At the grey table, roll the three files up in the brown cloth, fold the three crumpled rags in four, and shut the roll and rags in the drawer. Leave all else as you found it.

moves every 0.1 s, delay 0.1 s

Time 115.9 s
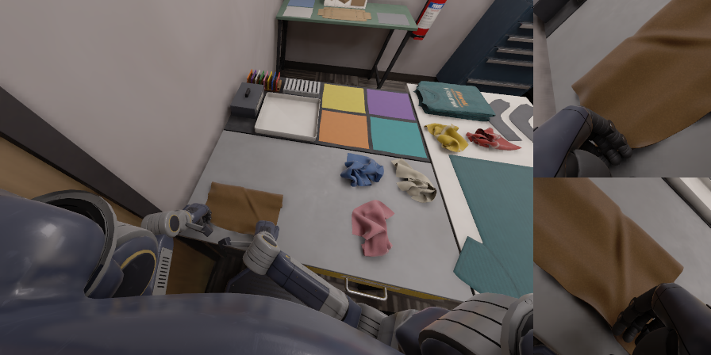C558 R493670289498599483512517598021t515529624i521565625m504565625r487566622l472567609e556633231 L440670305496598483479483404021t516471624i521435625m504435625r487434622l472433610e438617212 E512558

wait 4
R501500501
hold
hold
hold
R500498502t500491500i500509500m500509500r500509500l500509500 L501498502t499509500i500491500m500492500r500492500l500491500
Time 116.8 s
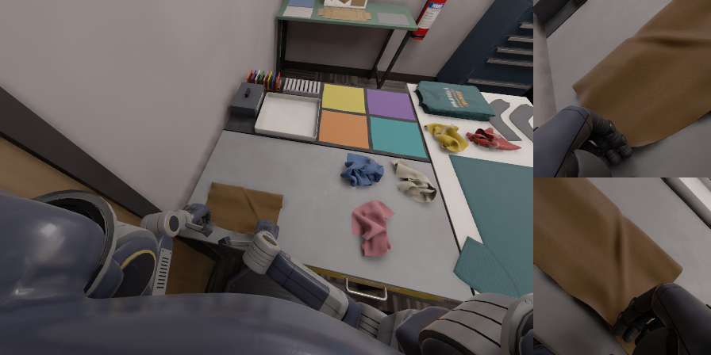C558 R493670290498598483512517598021t515529624i521565625m504565625r487566622l472567609e556633231 L440670304496598483479483404021t516471624i521435625m504435625r487434622l472433610e438617212 E512558

R501497505501501501500t500483500i500518500m500515500r500515500l500514500 L502497504501500499500t499518500i500483500m500485500r500485500l500485500
R502496509502502501500t500476500i500524500m500520500r500521500l500520500 L503495508502499498500t500524500i500477500m500482501r500479500l500477499
R503494513503502502500t500478500i500521500m500519500r500517501l501518498 L504494511502499497500t500522500i500479500m500478500r501483501l500480497
R504492517504503503500m500515500r500514500 L504492514502500496500r500485500
R504491519504504503500t500494500l500506498 L505491517503500496500r500492499
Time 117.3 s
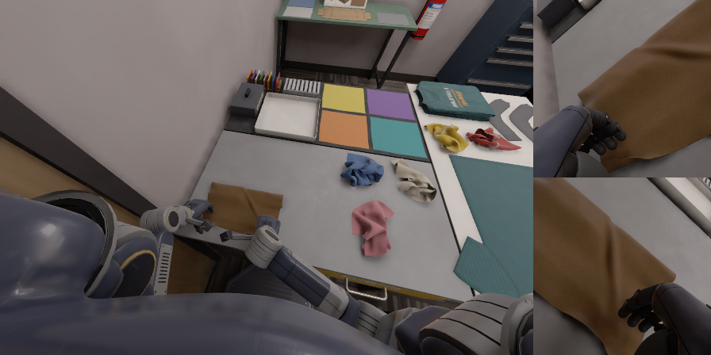C558 R494667295495599486515514598074t515502625i521592626m504590626r487590623l473591608e555633232 L441667309500599485479486403074t515498625i521408626m504410626r488411623l472406608e439619214 E512558

R504490520504504503500 L505490518503499496500
R504491520505503503500 L505491517503499496500
R504493520505502502500 L505493518503500496500
R504494521504502501500 L505495518503500497500
R503496522503501501500 L506496519503500498500
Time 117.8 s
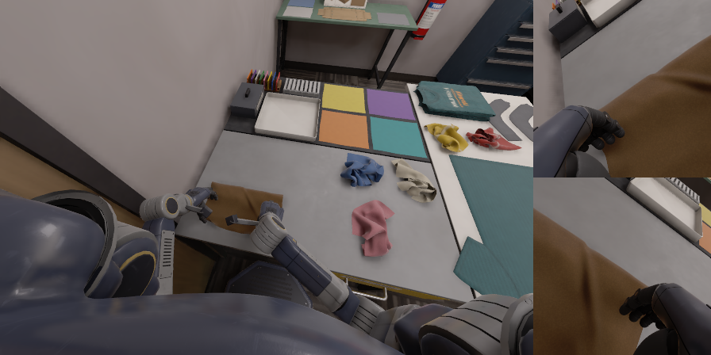C558 R496663307490599495520507598081t515499625i521595626m504595625r487595622l472596607e554633234 L444663319508599491479493403081t515501624i521405626m504405625r487405621l472404607e441625223 E512558

R503498522503501500500 L506498520503500499500
R504500521504501500500 L506499521503500500500
R504500522504500500500 L506499520504500500500
R504499522503500499500 L506499520504500499500
R503499521503500499500 L506499520503500499500
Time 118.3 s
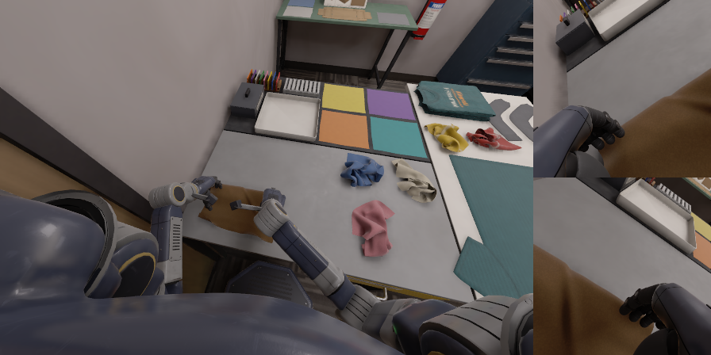C558 R498662320490599501521501598081t515499625i521595626m504595625r487595622l472596607e552633239 L448662331510599497479499402081t515501624i521405626m504405625r487405621l472404607e443629232 E512558

R503500521504500500500 L506499520503500500500
R503500520504500500500 L506500518503500500500
R503501516 L505502515503500499500
R502504512502500499500 L504505512503500499500
R501508507 L502508506
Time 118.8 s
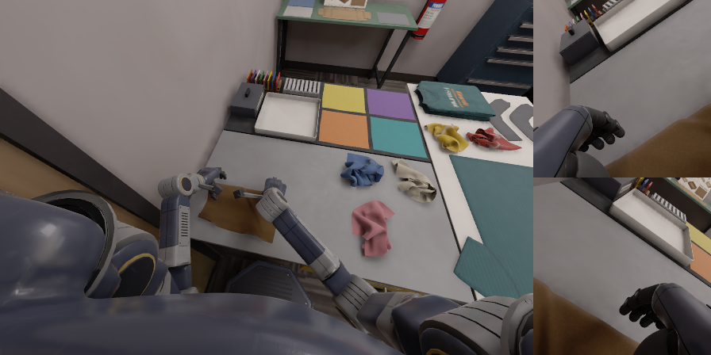C558 R499663331491599506521496598081t515499625i521595626m504595625r487595622l472596607e551632245 L451663342511599502479504402081t515501624i521405626m504405625r487405621l472404607e446631241 E512558

R501510503 L501510502
R501511500 L501511500
R501512499 L500512499
R500511499 L500511499
R500509499 L500509499
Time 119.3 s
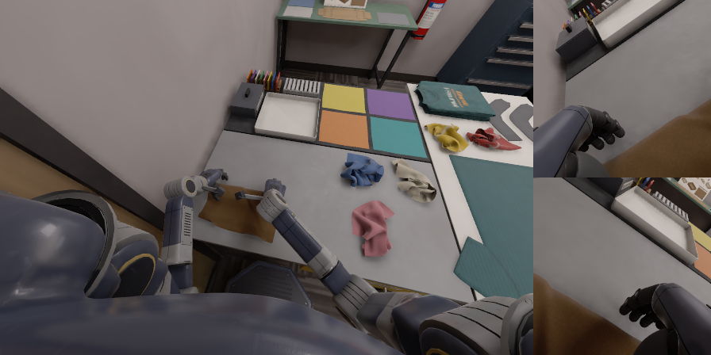C558 R500669333491599507521495598081t515499625i521595626m504595625r487595622l472596607e551632245 L451670343512599502479505402081t515501624i521405626m504405625r487405621l472404607e446631241 E512558

R500507499 L500506499
R501504499 L501503499
L501501499
hold
L500499499
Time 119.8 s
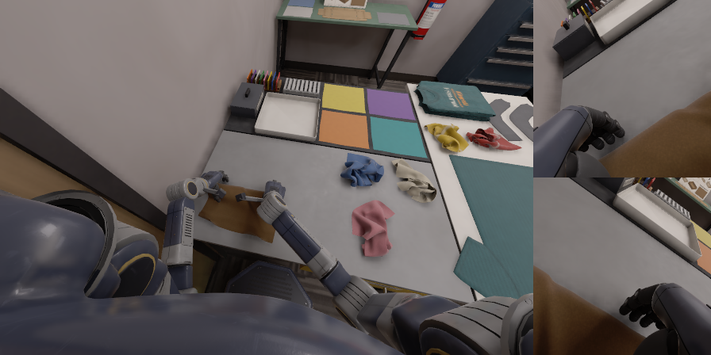C558 R500672333491599507521495598081t515499625i521595626m504595625r487595622l472596607e551632244 L451672343511599502479505402081t515501624i521405626m504405625r487405621l472404607e445631241 E512558

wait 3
R500499499
hold
hold
R500500499499500501500t500508500i500492500m500492500r500493500l500495502 L500500499499500501500t500492500i500507500m500508500r500509500l500507502
R500500499498500501500t500511500i500489500m500488500r500489500l500491503 L501500500498500501500t500488500i500511500m500512500r500512500l500511502
R501500499497500501500t500511500i500489500m500488500r500489500l500491502 L501500500497500501500t500488500i500510500m500512500r500512500l500511502
R501501500497500501500t500510500i500489500m500488500r500489500l500487501 L500500499497500501500t500489500i500511500m500512500r500512500l500513500
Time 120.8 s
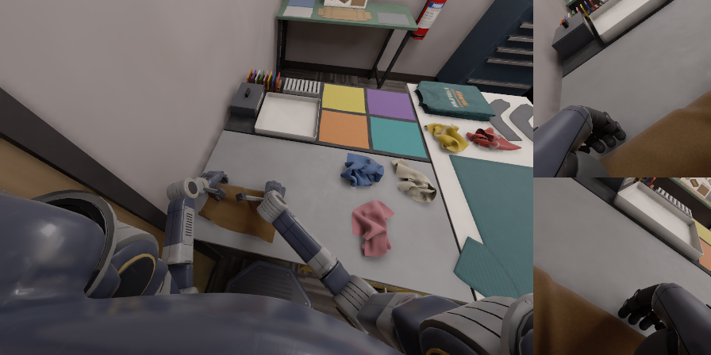C558 R499672332490599505521497598067t515505625i521587626m504588626r487588622l472591609e551632245 L451672343511599501479503402068t515495624i521412626m504412625r487413621l472412609e446631242 E512558

Rt500510500i500488500m500488500r500488500l500489500 L500500499498500500500t500490500i500511500m500512500r500512500l500512500
Rt500510500i500488500m500487500r500488500l500490500 Lt500490500i500512500m500512500r500512500l500511500
R500499498t500498500i500487500m500490500r500487499l500490500 Lt500502500i500513500r500512500l500512500
Rt500501499i500497499m500498498r500495499l500495500 Lt500499500i500503499m500502499r500502500l500502500
Rt500511499i499496498m500498498r500497499 Lt501490499i500504498m500502498r500499500
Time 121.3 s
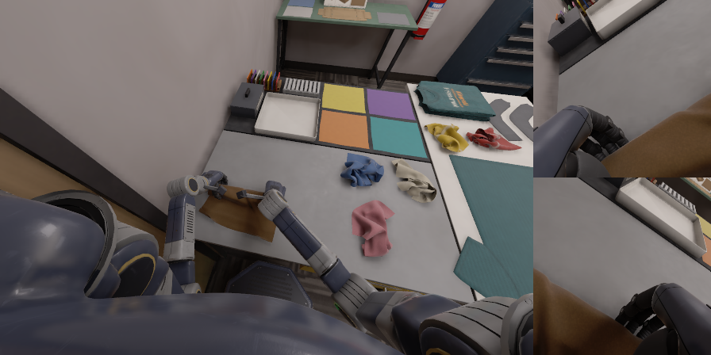C558 R499672333490599503521500598051t515508625i522573626m504574627r487571622l472573610e551632246 L451672343510599498479500402050t515490625i521425626m504425627r487432622l472431609e446632243 E512558

Rt501519498i499495498m500497498 Lt501483498i500505498m500502498r500498500
Rt501519499i499492499 Lt501481498i499508499m500504499
Ri500492499l500499500
Rt501517498i500491498m500494499r501498500l500498500 Lt501483498i500510498m501506499r500501500
Rt501517498i500490498r501498500 Ll500501500
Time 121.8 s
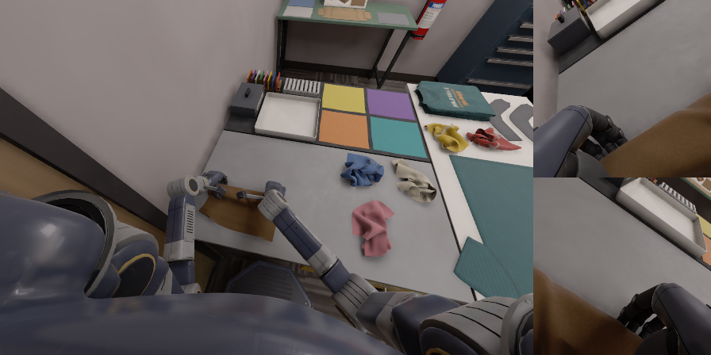C558 R499672332490599503521500598048t515511624i521574626m504574625r487569621l472571610e551632246 L451673343510599498479500402050t515488624i521424626m503424625r487431622l472429609e446632243 E512558

Lt501483498i500511498m500506499
Rr500498500
hold
hold
Rm501494499
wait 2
Rl500499500
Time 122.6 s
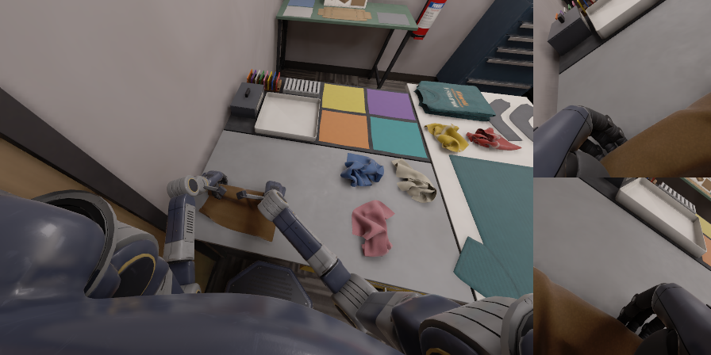C558 R499672332490599503521500598048t515511624i521573625m504574626r487567622l472569610e551632246 L451673343510599498479500402048t515488624i521424625m504425626r487432622l472430609e446632243 E512558

hold
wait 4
Lr500501500
hold
Rt501517498
Rm500493498
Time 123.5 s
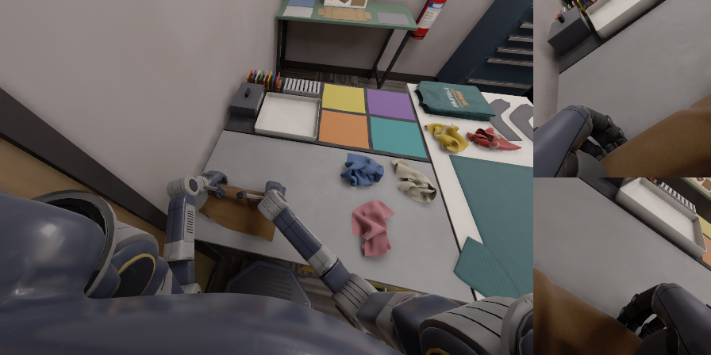C558 R499672332490599503521500598047t515511624i521573625m504574626r487567622l472568610e551632246 L451673343510599498479500402048t515488624i521424625m504425626r487433622l472430609e446632243 E512558

hold
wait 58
R500498500 L501498499
R500497500t501520497i500489498r500499500 L501496500t501481497i500513498m501507498
R500494500500500500500 L501493500t502480497
R500490500 L501490500
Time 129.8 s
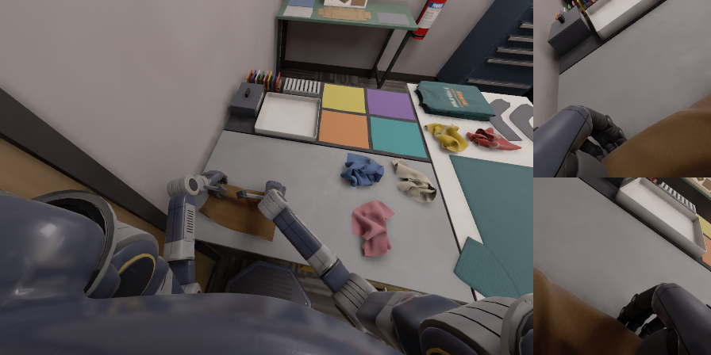C558 R500672332490599502521500598047t515512624i521573625m504574625r487567622l472568610e551632246 L451672343510599498479500402048t515488624i521424625m504425626r487433622l472430609e446632243 E512558

R500487501t501520497 L501488500
R500486501 L502487501
R501485503 L502485503
R501484505 L502483504
R501482507 L502482506
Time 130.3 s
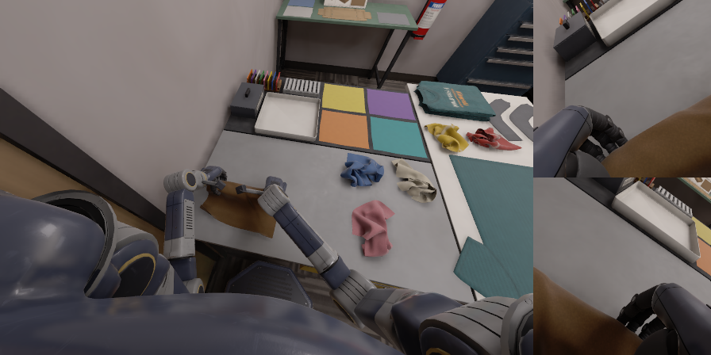C558 R500665334490599502521500598047t515512624i521573625m504574625r487567622l472568610e550632248 L451665345510599498479500402048t515488624i521424625m504425626r487433622l472430609e447632246 E512558

R502480508 L503480508
R502479509 L504479509
R502478510 L504479510
R502478511 L503479511
R502479512e500494518 L503479511
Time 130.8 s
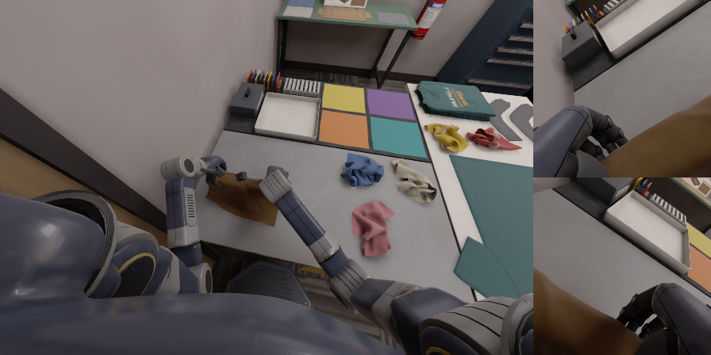C558 R501655339490599502521500598047t515512624i521573625m504574625r487567622l472568610e549630254 L452655350510599498479500402048t515488624i521424625m504425626r487433622l472430609e450633254 E512558

R503481513 L504480512
R503482514 L505482514
R503482515 L504483515
R503483516 L505484516
R503485515 L505486515
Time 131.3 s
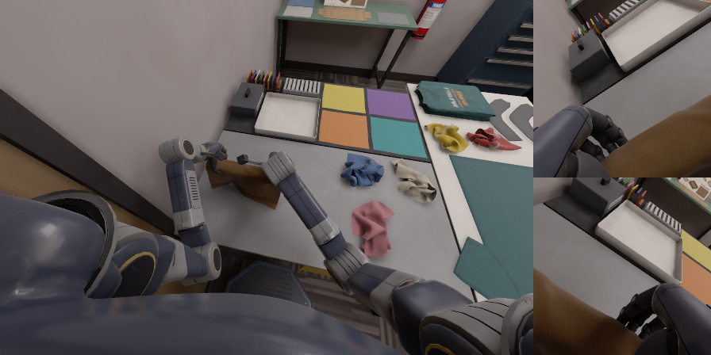C558 R503645347490599502521500598047t515512624i521573625m504574625r487567622l472568610e548627263 L454645358510599498479500402048t515488624i521424625m504425626r487433622l472430609e454632267 E512558

R503488512 L504487512
R502491508 L503490508
R501493504 L503493504
R501496501 L502497501
R500498500
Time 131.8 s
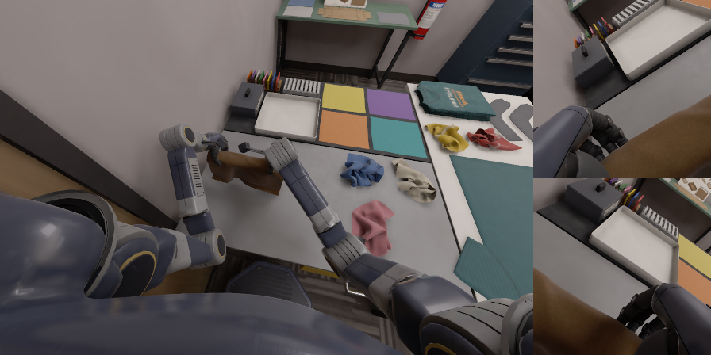C558 R504641352490599502521500598047t515512624i521573625m504574625r487567622l472568610e547624269 L455641363510599498479500402048t515488624i521424625m504425626r487433622l472430609e457630275 E512558

hold
hold
hold
hold
hold
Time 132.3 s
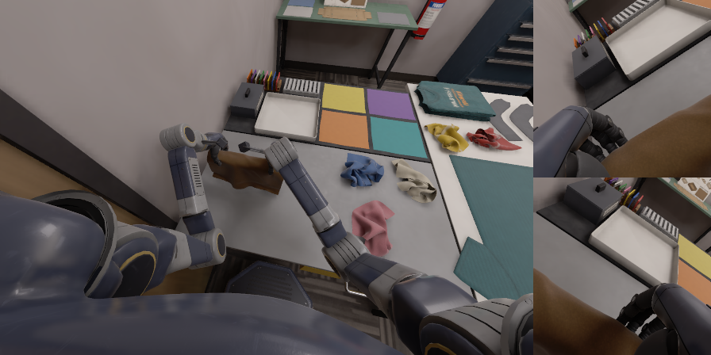C558 R504641352490599502521500598047t515512624i521573625m504574625r487567622l472568610e547624269 L455641363510599498479500402048t515488624i521424625m504425626r487433622l472430609e457630275 E512558

hold
hold
hold
hold
hold
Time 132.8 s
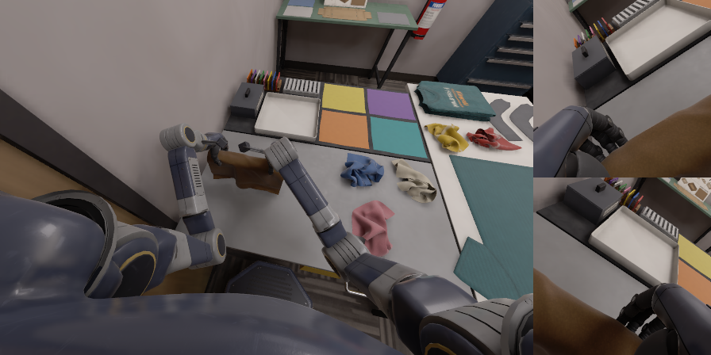C558 R504641352490599502521500598047t515512624i521573625m504574625r487567622l472568610e547624269 L455641363510599498479500402048t515488624i521424625m504425626r487433622l472430609e457630275 E512558

hold
hold
hold
hold
hold
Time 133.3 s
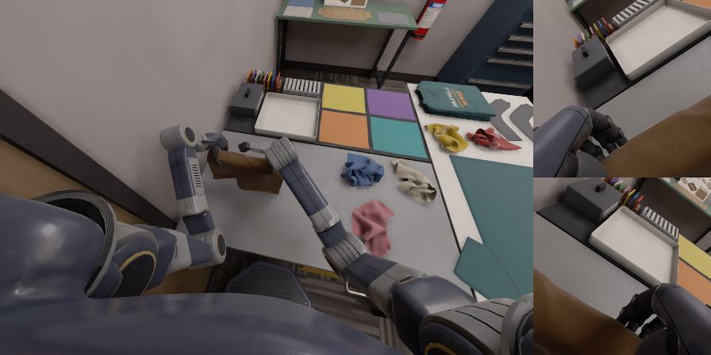C558 R504641352490599502521500598047t515512624i521573625m504574625r487567622l472568610e547624269 L455641363510599498479500402048t515488624i521424625m504425626r487433622l472430609e457630275 E512558

hold
hold
hold
hold
hold
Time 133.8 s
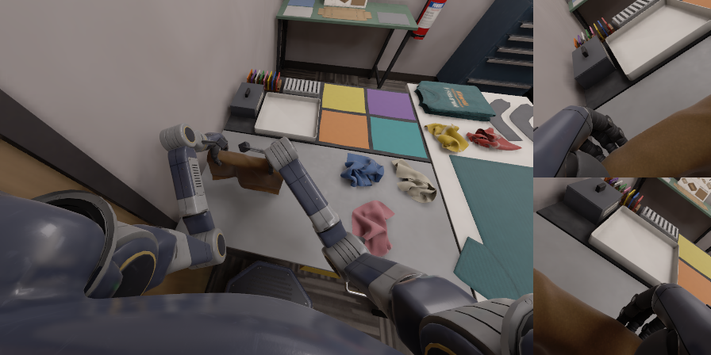C558 R504641352490599502521500598047t515512624i521573625m504574625r487567622l472568610e547624269 L455641363510599498479500402048t515488624i521424625m504425626r487433622l472430609e457630275 E512558

hold
hold
hold
hold
hold
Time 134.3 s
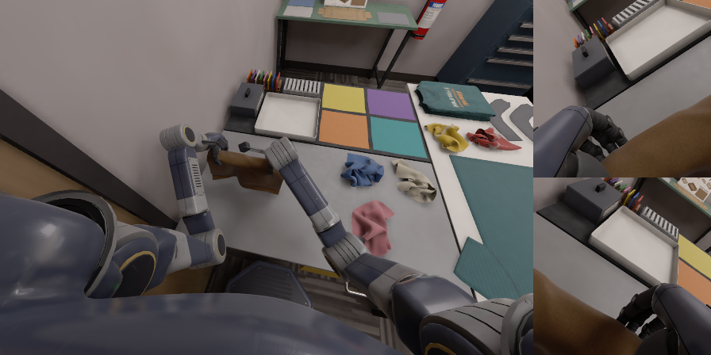C558 R504641352490599502521500598047t515512624i521573625m504574625r487567622l472568610e547624269 L455641363510599498479500402048t515488624i521424625m504425626r487433622l472430609e457630275 E512558

hold
hold
hold
hold
hold
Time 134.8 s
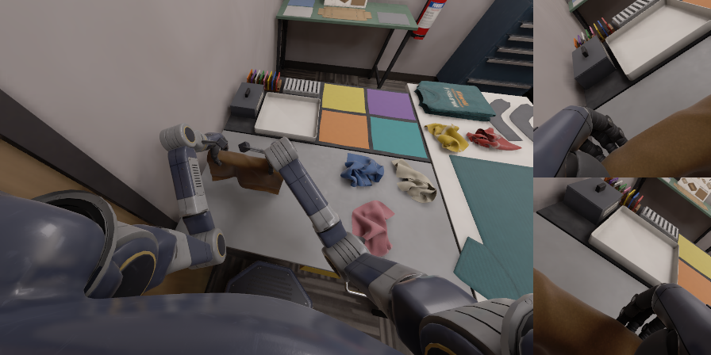C558 R504641352490599502521500598047t515512624i521573625m504574625r487567622l472568610e547624269 L455641363510599498479500402048t515488624i521424625m504425626r487433622l472430609e457630275 E512558

hold
hold
hold
hold
hold
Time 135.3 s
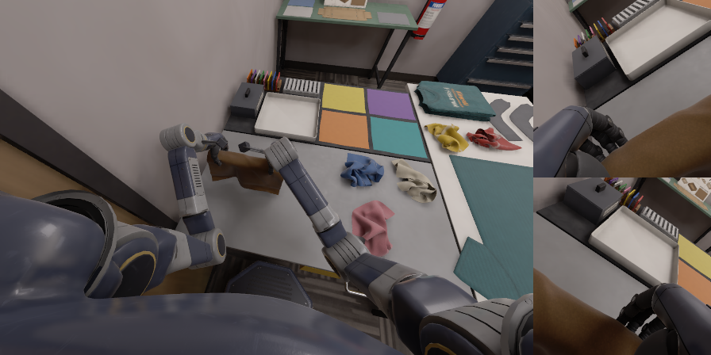C558 R504641352490599502521500598047t515512624i521573625m504574625r487567622l472568610e547624269 L455641363510599498479500402048t515488624i521424625m504425626r487433622l472430609e457630275 E512558

hold
hold
hold
hold
hold
